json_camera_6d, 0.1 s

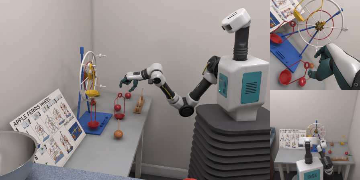R -58 -11 1576, -46 71 54, -89 -42 -20, 30, tips 15 15 124, 15 78 125, 7 44 74, -10 40 66, -22 39 59. Base. Camera 738, 4 -94 -34
{"arm": {"position": [-0.058, -0.011, 1.576], "rotation": [-0.081, 0.570, -0.818, -0.885, -0.418, -0.204], "gripper": 0.030, "thumb": [0.015, 0.015, 0.124], "index": [0.015, 0.078, 0.125], "middle": [0.007, 0.044, 0.074], "ring": [-0.010, 0.040, 0.066], "little": [-0.022, 0.039, 0.059]}, "base": [0.000, 0.000, 0.000]}

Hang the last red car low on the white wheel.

{"arm": {"position": [-0.062, -0.010, 1.573], "rotation": [0.106, 0.738, -0.666, -0.894, -0.223, -0.389], "gripper": 0.030, "thumb": [0.015, 0.015, 0.124], "index": [0.016, 0.077, 0.125], "middle": [0.007, 0.044, 0.074], "ring": [-0.010, 0.040, 0.066], "little": [-0.021, 0.039, 0.059]}, "base": [0.000, 0.000, 0.000]}
